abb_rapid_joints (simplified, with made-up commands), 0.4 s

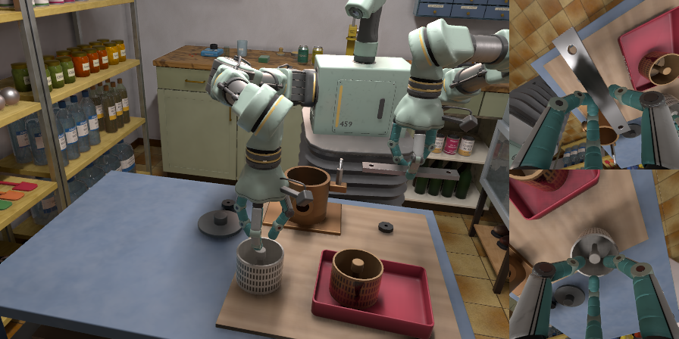R joints 108 27 -109 53 -108 112 -125, 636 -274 994, 0 0 -100, 38 -93 0, 31, tips 0 -24 147, 21 12 147, -20 11 147. L joints 119 12 -98 79 -101 116 20, 501 18 1087, 0 1 -100, 99 -13 0, 14, tips 0 32 146, 5 -5 143, -4 -5 145. Torso joints 294. Base. Camera 1276 -262 1446, -90 -4 -44, -5 100 3
T_ROB_R: MoveAbsJ [108.3,27.1,-108.7,53.1,-107.6,111.8,-125.2], v10, fine, tool0;
T_ROB_R: g_MoveTo 31.4;
T_ROB_R: Set_thumb [0.0,-23.8,146.5];
T_ROB_R: Set_index [21.1,12.1,147.0];
T_ROB_R: Set_middle [-20.1,11.3,146.8];
T_ROB_L: MoveAbsJ [119.1,11.6,-97.6,79.0,-100.7,115.7,20.3], v10, fine, tool0;
T_ROB_L: g_MoveTo 14.3;
T_ROB_L: Set_thumb [0.0,31.6,145.6];
T_ROB_L: Set_index [5.2,-4.9,143.4];
T_ROB_L: Set_middle [-4.4,-5.0,144.9];
Set_torso [294.3];
Set_base [0.0,0.0,0.0];

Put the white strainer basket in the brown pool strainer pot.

T_ROB_R: MoveAbsJ [105.2,27.6,-107.8,54.0,-107.8,108.4,-122.8], v80, fine, tool0;
T_ROB_R: g_MoveTo 31.1;
T_ROB_R: Set_thumb [0.0,-24.2,146.6];
T_ROB_R: Set_index [20.9,12.1,147.0];
T_ROB_R: Set_middle [-20.4,11.3,146.9];
T_ROB_L: MoveAbsJ [119.2,11.6,-97.5,79.1,-100.8,115.7,20.3], v10, fine, tool0;
T_ROB_L: g_MoveTo 25.9;
T_ROB_L: Set_thumb [0.0,-0.9,129.4];
T_ROB_L: Set_index [-25.7,14.2,112.4];
T_ROB_L: Set_middle [28.1,17.0,110.0];
Set_base [0.0,-0.1,0.0];
